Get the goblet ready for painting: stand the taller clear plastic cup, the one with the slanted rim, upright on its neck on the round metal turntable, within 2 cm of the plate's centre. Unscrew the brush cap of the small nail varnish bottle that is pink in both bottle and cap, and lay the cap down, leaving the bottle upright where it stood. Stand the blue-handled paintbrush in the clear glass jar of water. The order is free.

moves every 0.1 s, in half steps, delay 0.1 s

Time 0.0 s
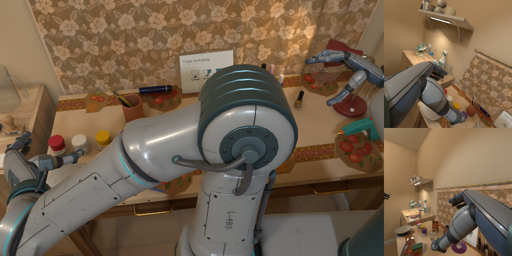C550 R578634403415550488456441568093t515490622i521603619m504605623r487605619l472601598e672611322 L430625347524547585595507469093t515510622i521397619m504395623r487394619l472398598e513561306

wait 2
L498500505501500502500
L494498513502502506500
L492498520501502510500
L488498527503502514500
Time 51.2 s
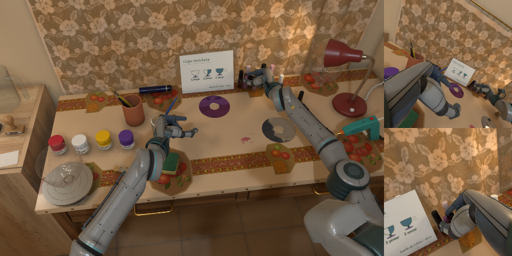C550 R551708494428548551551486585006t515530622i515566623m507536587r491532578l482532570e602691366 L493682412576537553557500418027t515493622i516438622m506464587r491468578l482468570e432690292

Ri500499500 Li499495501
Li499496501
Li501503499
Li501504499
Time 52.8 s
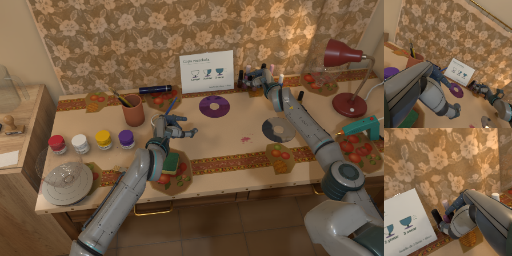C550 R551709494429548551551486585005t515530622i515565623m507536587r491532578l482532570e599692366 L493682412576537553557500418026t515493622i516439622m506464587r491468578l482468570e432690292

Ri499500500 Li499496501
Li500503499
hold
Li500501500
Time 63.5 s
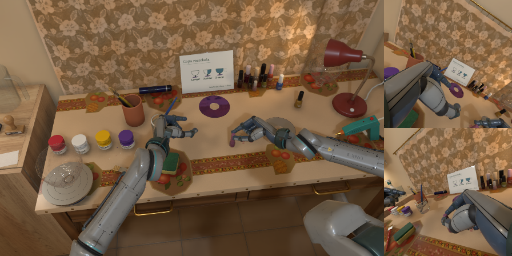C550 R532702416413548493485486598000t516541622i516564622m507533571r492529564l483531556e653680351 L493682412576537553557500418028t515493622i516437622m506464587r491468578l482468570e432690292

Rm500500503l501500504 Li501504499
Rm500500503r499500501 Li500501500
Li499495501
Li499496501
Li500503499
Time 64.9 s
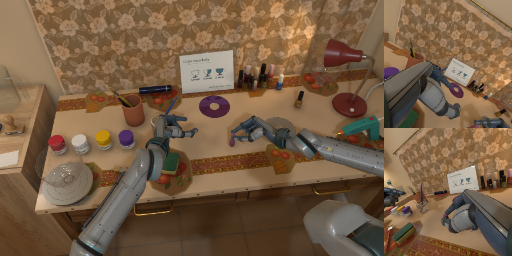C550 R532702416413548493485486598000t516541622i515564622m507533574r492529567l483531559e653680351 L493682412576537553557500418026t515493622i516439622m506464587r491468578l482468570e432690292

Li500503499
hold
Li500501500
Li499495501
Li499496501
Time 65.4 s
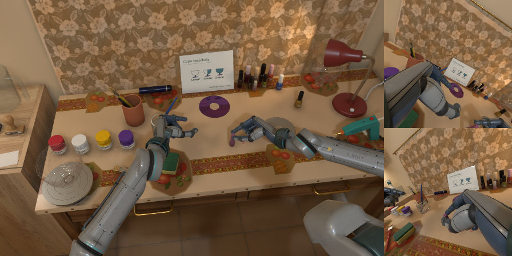C550 R532702416413548493485486598000t516541622i515564622m507533574r492529567l483531559e653680351 L493682412576537553557500418026t515493622i516440622m506464587r491468578l482468570e432690292

Li501503499
Li501504499
Li500501500
Li499495501
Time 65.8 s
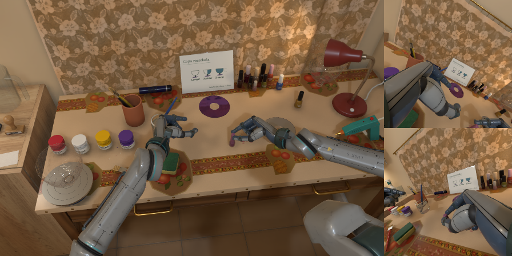C550 R532702416413548493485486598000t516541622i515564622m507533574r492529567l483531559e653680351 L493682412576537553557500418026t515493622i517440621m506464587r491468578l482468570e432690292

Li499496501
Li500503499
hold
Li500501500
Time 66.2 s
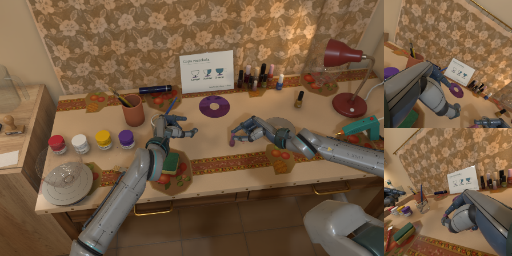C550 R532702416413548493485486598000t516541622i515564622m507533574r492529567l483531559e653680351 L493682412576537553557500418027t515493622i516439622m506464587r491468578l482468570e432690292

Li499496501
hold
Li501503499
Li501504499
Li500501500
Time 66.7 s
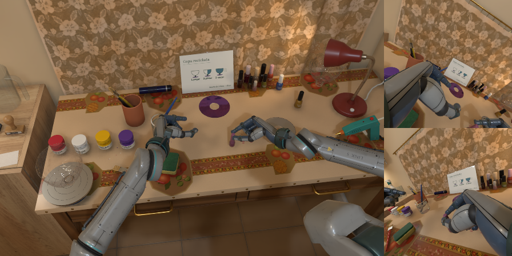C550 R532702416413548493485486598000t516541622i515564622m507533574r492529567l483531559e653680351 L493682412576537553557500418026t515493622i516439622m506464587r491468578l482468570e432690292

Li499495501
Li499496501
Li500503499
hold
Li500501500
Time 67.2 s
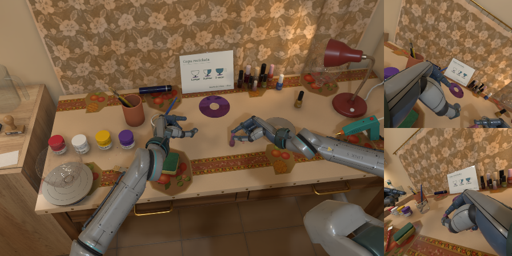C550 R532702416413548493485486598000t516541622i515564622m507533574r492529567l483531559e653680351 L493682412576537553557500418027t515493622i516438622m506464587r491468578l482468570e432690292

Li499495501
R500500500501500496500e500496500 Li499496501
R500502500502500487500e494484502 Li501503499
R500502500505500477500 Li501504499
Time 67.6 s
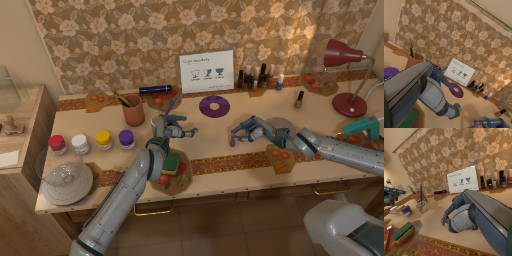C550 R532702416414551493484486598000t516541622i515564622m507533574r492529567l483531559e652680351 L493682412576537553557500418028t515493622i516437622m506464587r491468578l482468570e432690292

R499504498504498469500 Li500501500
R497504499505498466500t500508497i501494499r500500499 Li499495501
R498506501507500464500 Li499496501
R498506501507500464500t500507497i501495499m500500501 Li500503499
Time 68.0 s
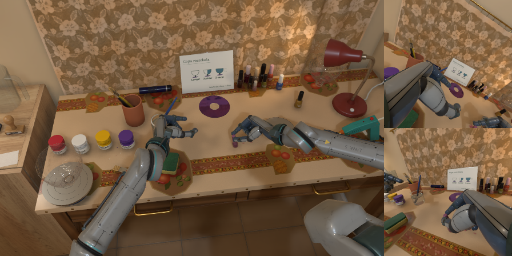C550 R533704416428569495480487597000t516541622i515564622m507533574r492529567l483531560e649671351 L493682412576537553557500418028t515493622i516437622m506464587r491468578l482468570e432690292

R497506499505500465500t500509497i501493499r500500498
R497508499505500465500t500507497i500495499 Li500501500
R497508499507500464500 Li499496501
R497510499507500464500r500500499
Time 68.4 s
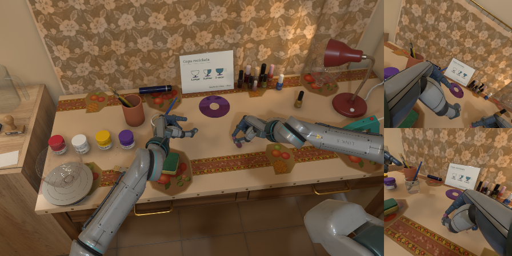C550 R533706416449586498477488597000t516541622i515564622m507533573r492529567l483531560e642662352 L493682412576537553557500418027t515493622i516439622m506464587r491468578l482468570e432690292

R497508499507500464500 Li501503499
R497510499505500465500 Li501504499
R497510499505500465500t501508497i501493499 Li500501500
R496512499507500464500t501507497i501495499 Li499495501
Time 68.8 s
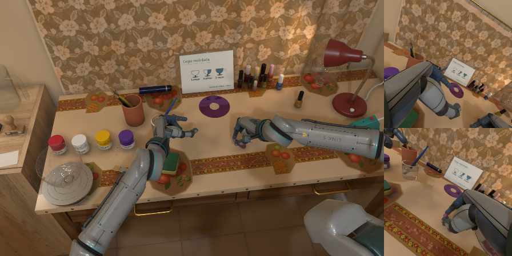C550 R533709415474596502474491596000t516541622i515564622m507533573r492529567l483531560e632653352 L493682412576537553557500418026t515493622i517441621m506464587r491468578l482468570e432690292

R496512499507500464500t500508497i501493499 Li499496501
R496512499507500464500i501494499 Li500503499
R496512499507500464500t500507497i500495499
R496514499507500464500t500508497 Li500501500
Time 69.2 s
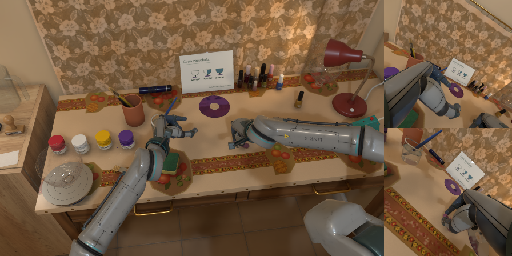C550 R534712416500600507472494596000t516541622i516564622m507533573r492529567l483531560e620647351 L493682412576537553557500418027t515493622i516439622m506464587r491468578l482468570e432690292

R496516499505500465500t500507497 Li499495501
R496516499505500465500 Li499496501
R497516499507500464500 Li501503499
R497516499507500466500m500500502 Li501504499
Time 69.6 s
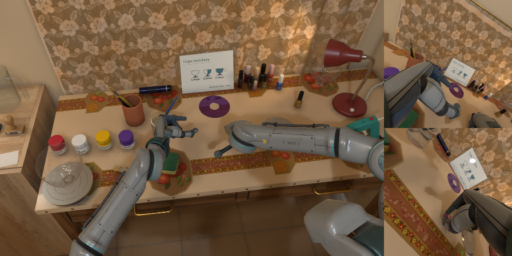C550 R534715416527596511471498596000t516541622i515564622m507533573r492529567l483531560e605644350 L493682412576537553557500418028t515493622i516437622m506464587r491468578l482468570e432690292

R496516499505500466500 Li500501500
R496516499505500471500 Li499495501
R497512499505500477500 Li499496501
R500508500503500484500 Li500503499
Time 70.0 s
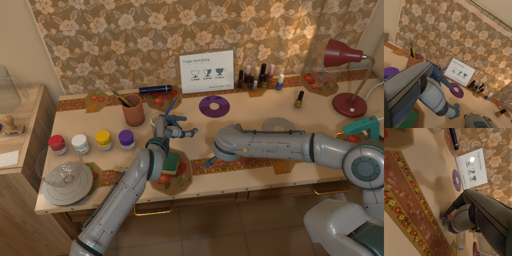C550 R534718416549586514471501596000t516541622i515564622m507533574r492529567l483531560e592644348 L493682412576537553557500418028t515493622i516437622m506464587r491468578l482468570e432690292

R500502500
Li500501500
Li499496501
hold
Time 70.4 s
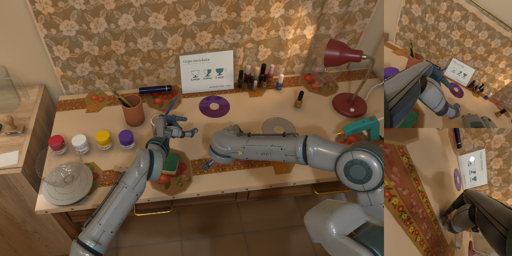C550 R534719416553584515471501596000t516541622i515564622m507533574r492529567l483531560e588644347 L493682412576537553557500418027t515493622i516439622m506464587r491468578l482468570e432690292

Li501503499
Li501504499
Li500501500
Li499495501
Li499496501
Li500503499
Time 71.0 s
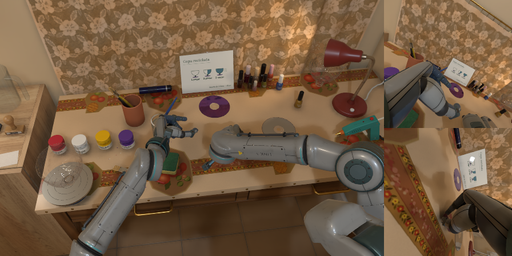C550 R534719415553584515471501596000t516541622i515564622m507533574r492529567l483531560e588644347 L493682412576537553557500418027t515493622i516438622m506464587r491468578l482468570e432690292

hold
Li500501500
Li499496501
hold
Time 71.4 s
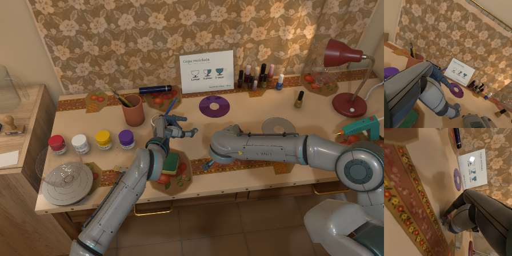C550 R534719415553584515471501596000t516541622i515564622m507533574r492529567l483531560e588644347 L493682412576537553557500418026t515493622i516439622m506464587r491468578l482468570e432690292

Li501503499
Li501504499
Li500501500
Li499495501
Li499496501
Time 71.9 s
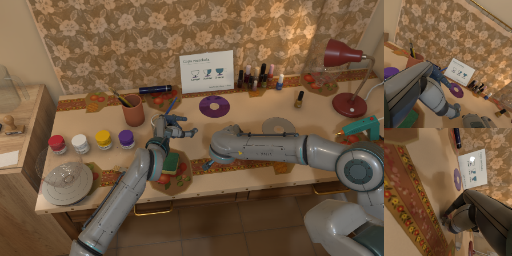C550 R534719416553584515471501596000t516541622i515564622m507533574r492529567l483531560e588644347 L493682412576537553557500418026t515493622i516439622m506464587r491468578l482468570e432690292

Li500503499
hold
Li500501500
Li499495501
Li499496501
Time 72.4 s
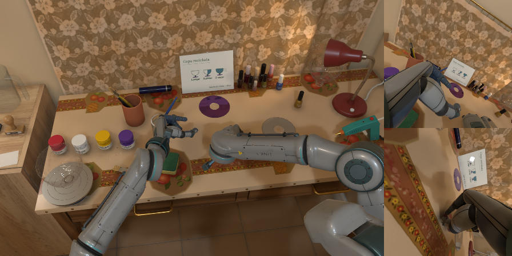C550 R534719415553584515471501596000t516541622i515564622m507533574r492529567l483531560e588644347 L493682412576537553557500418026t515493622i516440622m506464587r491468578l482468570e432690292

Li501503499
Li501504499
Li500501500
Li499495501
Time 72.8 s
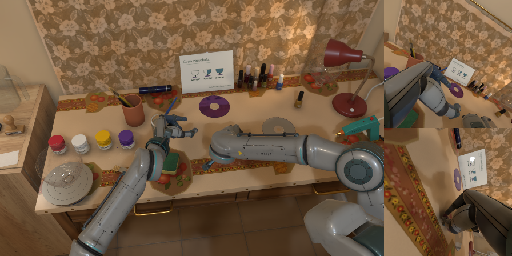C550 R534719415553584515471501596000t516541622i515564622m507533574r492529567l483531560e588644347 L493682412576537553557500418026t515493622i517441621m506464587r491468578l482468570e432690292

Li499496501
Li500503499
hold
Li500501500
